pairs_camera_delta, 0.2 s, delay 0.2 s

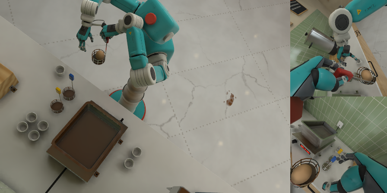R -256 -231 1097, 4 50 87, -52 75 -41, 49, tips 10 1 82, 16 60 83, 5 60 83, -6 27 43, -14 26 39. L -158 -250 1024, -27 34 90, 96 16 22, 9, tips 10 -20 82, 13 -40 83, 3 -40 83, -8 -33 80, -19 -34 73. Camera 1295, 23 -34 -91

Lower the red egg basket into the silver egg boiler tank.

R: position x=-12 y=-3 z=-5 rotation rx=+0.0 ry=-0.2 rz=+0.1 grip=+1 thumb thumb_x=+0 thumb_y=-1 thumb_z=+0 index index_x=+0 index_y=+1 index_z=+0 middle middle_x=+0 middle_y=+1 middle_z=+0 ring ring_x=+0 ring_y=+0 ring_z=+0 little little_x=+0 little_y=+0 little_z=+0 | L: position x=+1 y=-1 z=+0 grip=-9 thumb thumb_x=+1 thumb_y=-14 thumb_z=-5 index index_x=+1 index_y=+10 index_z=-4 middle middle_x=+0 middle_y=+5 middle_z=-2 ring ring_x=+0 ring_y=-1 ring_z=+0 little little_x=+0 little_y=-1 little_z=+0
